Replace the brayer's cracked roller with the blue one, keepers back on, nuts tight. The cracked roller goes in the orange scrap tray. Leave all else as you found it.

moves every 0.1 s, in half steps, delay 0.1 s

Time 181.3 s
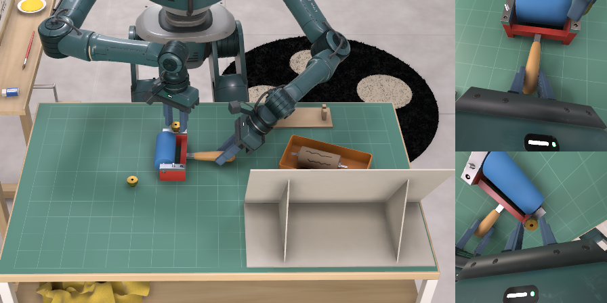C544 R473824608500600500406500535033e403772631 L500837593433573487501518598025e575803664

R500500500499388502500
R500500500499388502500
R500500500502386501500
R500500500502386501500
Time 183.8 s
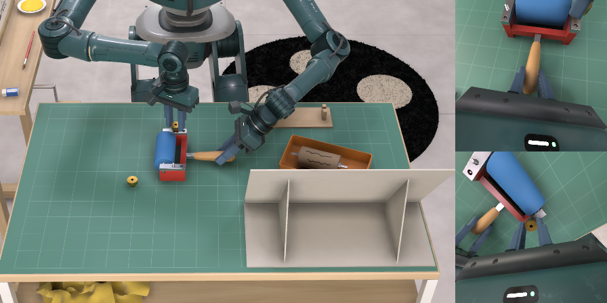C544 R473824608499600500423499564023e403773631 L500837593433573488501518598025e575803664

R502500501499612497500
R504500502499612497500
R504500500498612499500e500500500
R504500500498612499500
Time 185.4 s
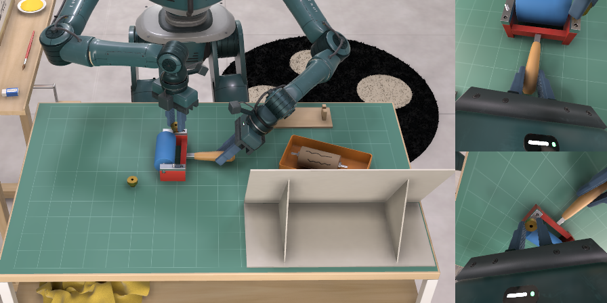C544 R473824608500600500572500430023e403778632 L500837592433573487501518598025e575803664

R500500500498614499500
R500500500498606499500
R500500500498566499500
R500500500498524499500
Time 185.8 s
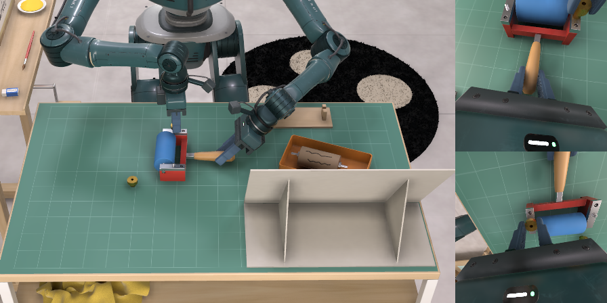C544 R473825608500600500500500400023e403779632 L500837592433573487501518598025e575803664

hold
hold
R500500500500500500510
R500500500500500500509
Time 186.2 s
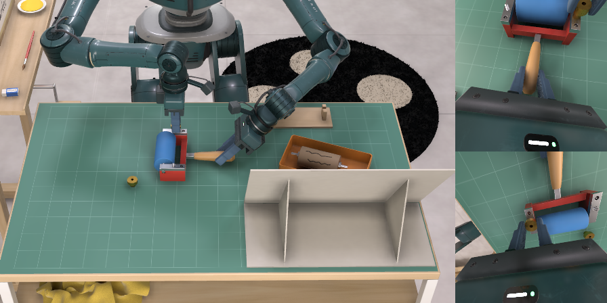C544 R473825608500600500498500400024e403779632 L500837593433573487501518598025e575803664

hold
hold
R498500499498492499500
R500500500500454500500
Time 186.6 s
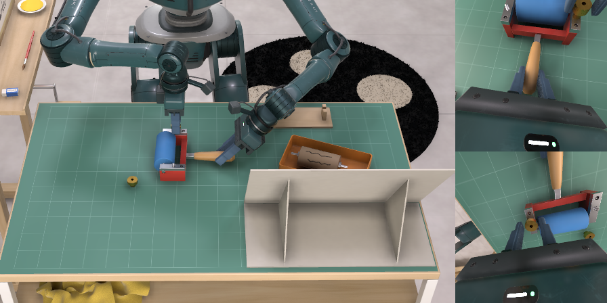C544 R473825608500600500500500400032e403779632 L500837593433573487501518598025e575803664

R500500500500414500500
R500498500500394500500
R500498500500390500500
R500498500499390502500
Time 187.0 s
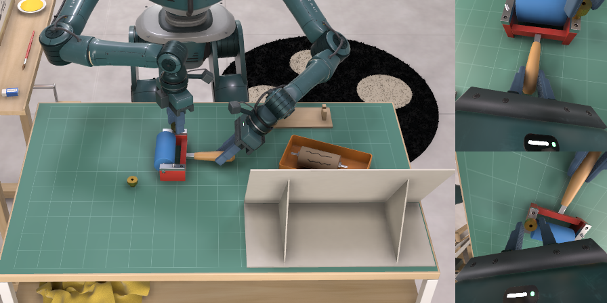C544 R473824608501600500557500418032e403778632 L500837593433573487501518598025e575803664

R500500500499390502500
R500500500500390500500
R500500500502388501500
R500498500502390501500
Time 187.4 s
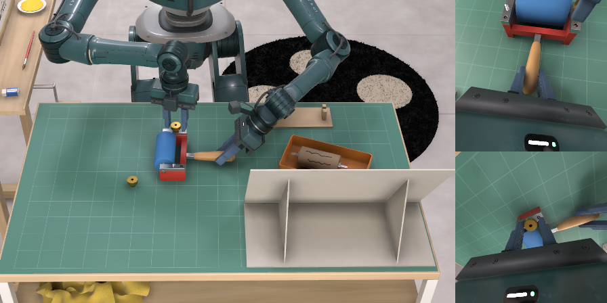C544 R473824608500600500600500495032e403776631 L500837593433573487501518598025e575803664

R502498501500390500500
R500500500500390500500
R498500499500388500500
R500500500500390500500
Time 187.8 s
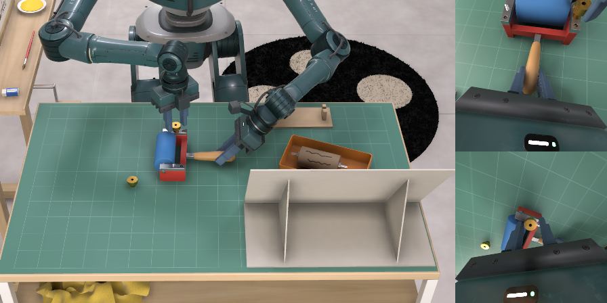C544 R473824608500600500579500562032e403775631 L500837593433573487501518598025e575803664

R500500500500390500500
R500500500500390500500
R500500500500390500500
R500500500501390503500
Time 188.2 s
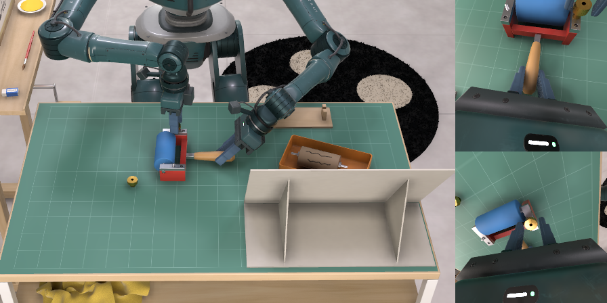C544 R473824608500600500499500600032e403773631 L500837593433573487501518598025e575803664

R500500500501388503500
R500500500500390500500
R500500500500390500500
R499500502502390501500
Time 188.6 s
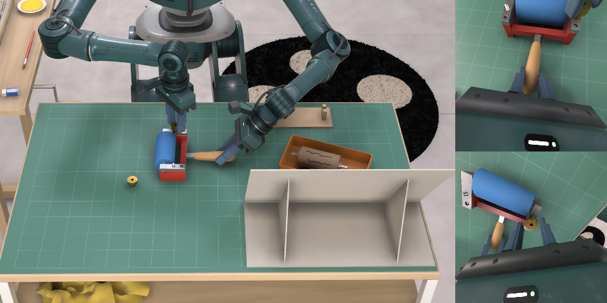C544 R473824608500600500426500568032e403772631 L500837593433573487501518598025e575803664

R500500500502390501500
R498500499500390500500
R498500499500388500500
R500500500500390500500
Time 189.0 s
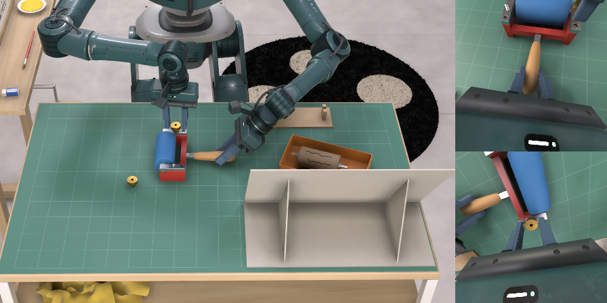C544 R473824608500600500400500502032e403771631 L500837593433573487501518598025e575803664

R500500500501390503500
R500500500501390503500
R500500500500396500500
R500500500500434500500
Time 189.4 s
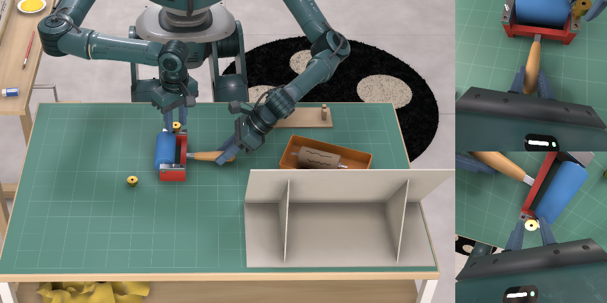C544 R473824608500600500436500423032e402771631 L500837593433573487501518598025e575803664

R500500500500476500500
hold
hold
R500500500500500500468
hold
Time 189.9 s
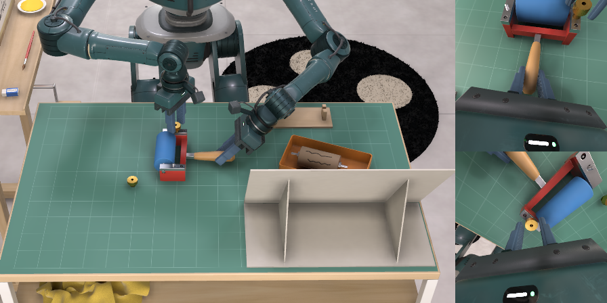C544 R473824608500600500444500417032e402770631 L500837593433573487501518598025e575803664

hold
hold
R500500500500508500500
R500500500500544500500
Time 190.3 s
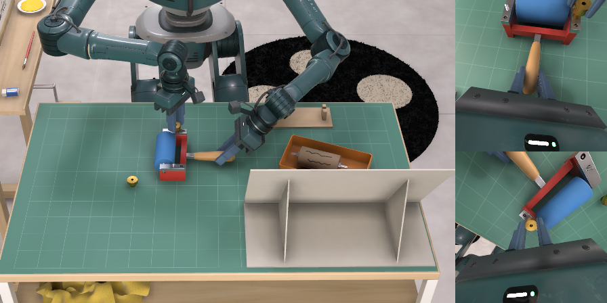C544 R473824608500600499444500417023e402770631 L500837593433573487501518598025e575803664

R500500500500584500500
R500500500500604500500
R501500503500608500500
R501500503498608499500
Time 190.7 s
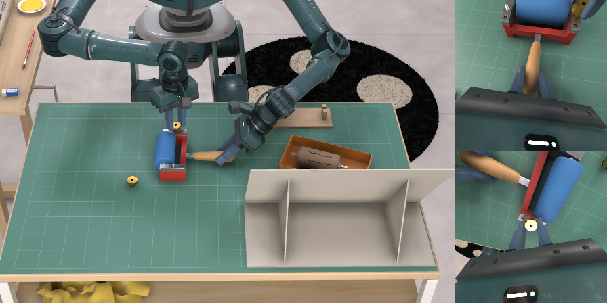C544 R473824608500600500411500455023e403771631 L500837593433573487501518598025e575803664

R502500501498608499500
R502500501499608497500
R502500501499608497500
R502500501499608497500
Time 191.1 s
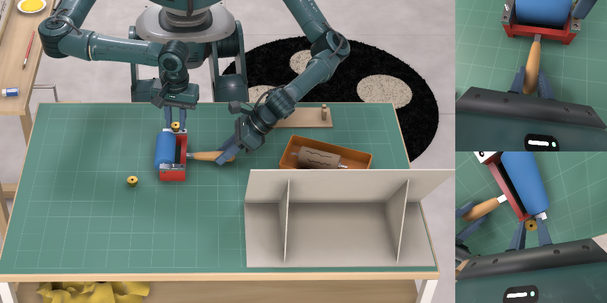C544 R473824608499600500405499532023e403772631 L500837593433573488501518598025e575803664

R502500501499608497500
R502500501499608497500
R502500501499608497500
R503500499498608499500
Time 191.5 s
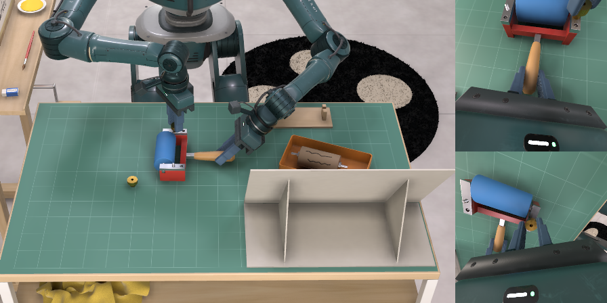C544 R473824608499600501466499594023e403774631 L500837593433573488501518598025e575803664

R503500499498608499500e500500500
R503500499496608498500
R503500499496608498500
R503500499498608499500
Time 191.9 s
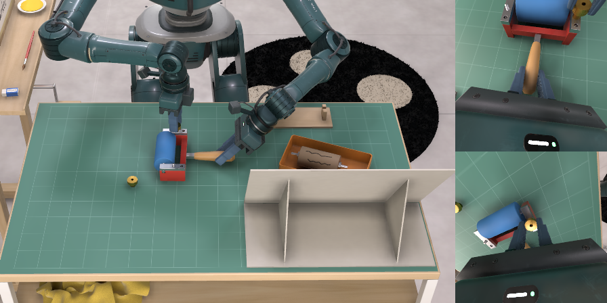C544 R473824608500600501544499590023e403774631 L500837593433573487501518598025e575803664

R503500499498608499500
R503500499498608499500
R503500499498610499500
R501500498498610499500
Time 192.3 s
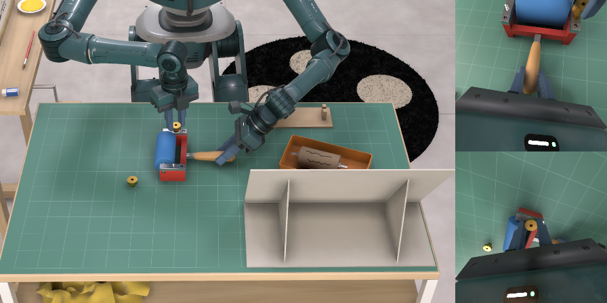C544 R473824608500600501595500532023e403776631 L500837593433573488501518598025e575803664

R501500498500612500500
R500500500500610500500
R502500501498608499500
R500500500498610499500e500502500
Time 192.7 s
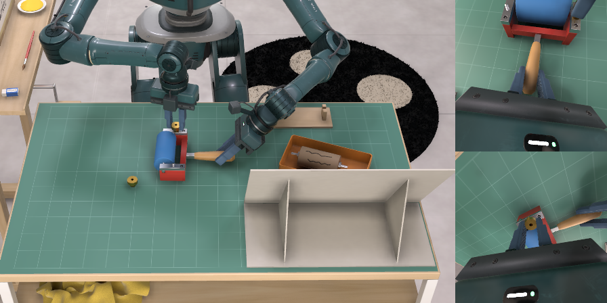C544 R473824608500600500589500455022e403777632 L500837593433573488502518598025e575803664

R501502498500604500500
R501500498500568500500
R503500499499528497500
hold
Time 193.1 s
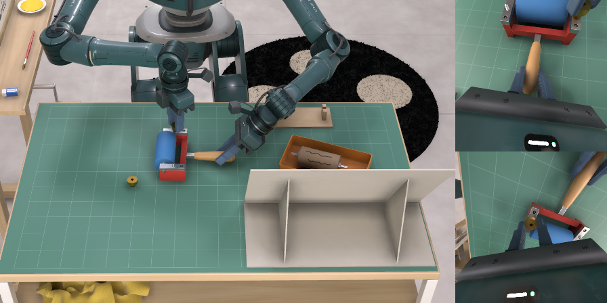C544 R473824608499600500551500414023e403778632 L500837593433573488502518598025e575803664

hold
R501500498500524500500
R501500498500546500500
R501500498500536500500
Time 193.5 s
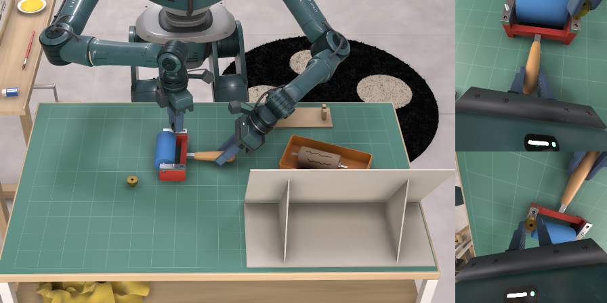C544 R473824608500600500537500407022e403778632 L500837593433573487501518598025e575803664

hold
hold
R500500500498502499512
hold
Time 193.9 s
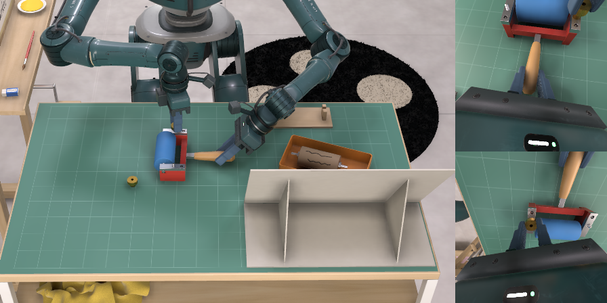C544 R473824608500600500528500404022e403778632 L500837592433573488501518598025e575803664

hold
hold
hold
hold
R495480493500494500500
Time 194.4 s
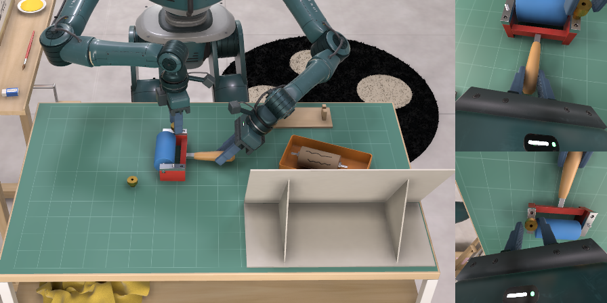C544 R473824608500600500528499404034e403778632 L500837593433573487501518598025e575803664

R487464482500488500500
R472470455500482500503
R456490430502480501500
R446500415502478501500
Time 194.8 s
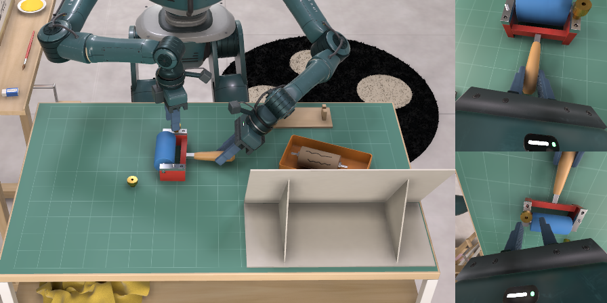C544 R470819603500600499535499406035e402775632 L500837593433573487501518598025e575803664

R445500413500478500500
R447500414500478500500
R447502414499476502500
R448506416497476501500
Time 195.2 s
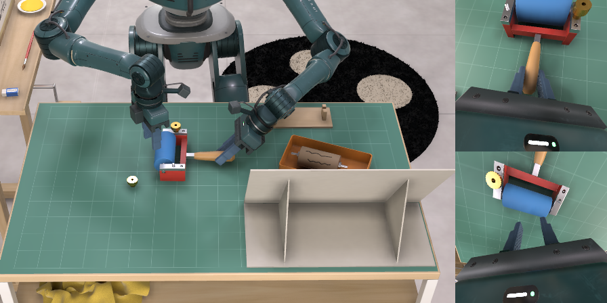C544 R456819583500600501552501414037e402773631 L500837593433573487501518598025e575803664

R453510424498478499500
R470526451500482500500
R491540479499478502500
R500532496499446502500
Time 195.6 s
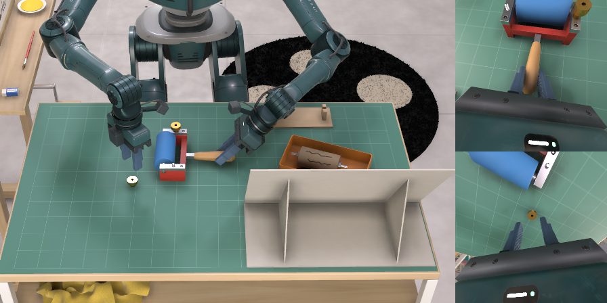C544 R448822570501600501563500422037e405772631 L500837593433573487501518598025e575803664

R501512498498410499500
R500500500500390500500
R499500502500388500500
R502500501501388498500
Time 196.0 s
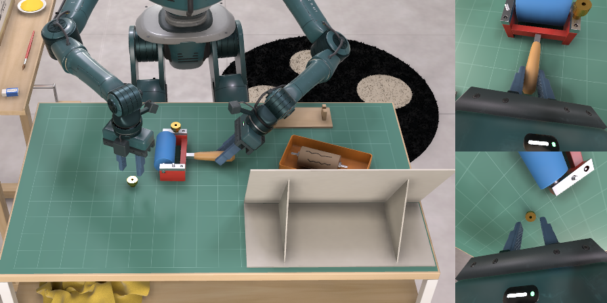C544 R448826570500600500598500479037e405773631 L500837593433573487501518598025e575803664

R500500500501386498500
R500498500500386500500
R500500500500388500500
R500500500500388500500
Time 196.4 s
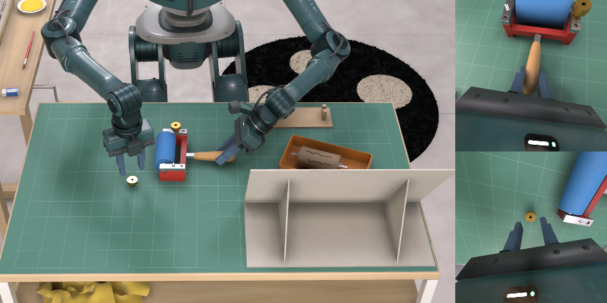C544 R448826570500600500581500558037e405772631 L500837593433573487501518598025e575803664

R500500500500388500500
R500500500500386500500
R500500500502394501500
R500500500502434501500
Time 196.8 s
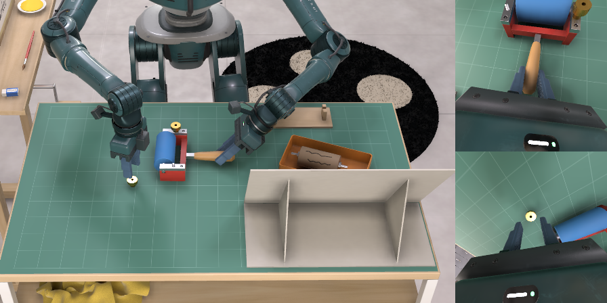C544 R448826570500600500512500599037e405772630 L500837593433573487501518598025e575803664

R500500500500476500500
hold
hold
hold
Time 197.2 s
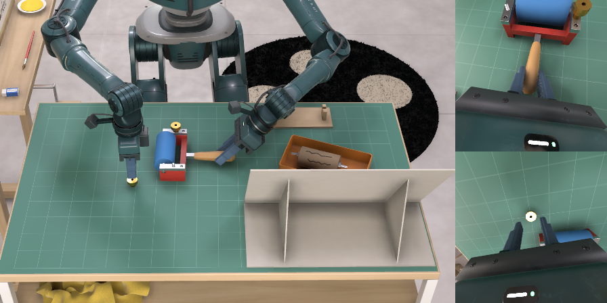C544 R448826570500600500493500600037e405771631 L500837593433573487501518598025e575803664

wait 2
R500518500
R498534499
R498538499
R500530500
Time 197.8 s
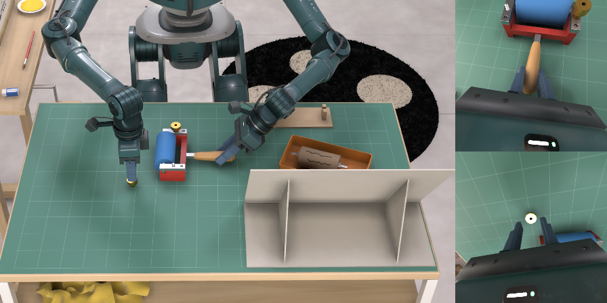C544 R448829570500600500493500600037e405773631 L500837593433573487501518598025e575803664

R500526500
R500524500
R500514500
hold
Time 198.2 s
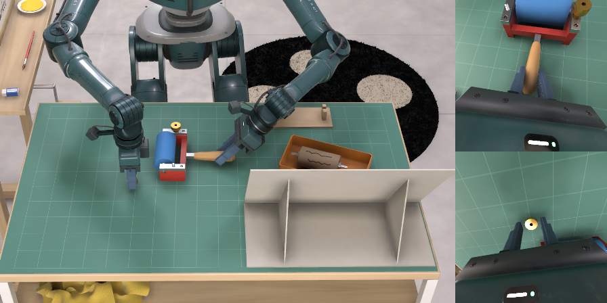C544 R448835570500600500493500600037e405776631 L500837593433573487501518598025e575803664

hold
R500500500
hold
R500500500501500498463
hold
R500500500500500500500
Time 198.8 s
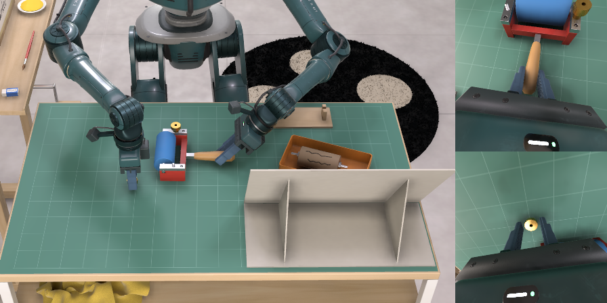C544 R448836570500600500493500600031e405776631 L500837593433573487501518598025e575803664

hold
hold
hold
R500492500500496500500
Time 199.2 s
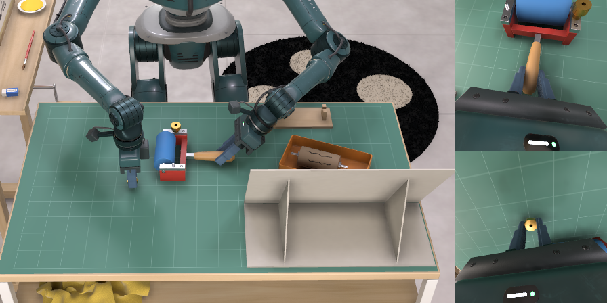C544 R448836570500600500493500600022e405776631 L500837593433573487501518598025e575803664

R500476500500492500500
R498454499500484500500
R500434500500476500500
R506430501500470500500
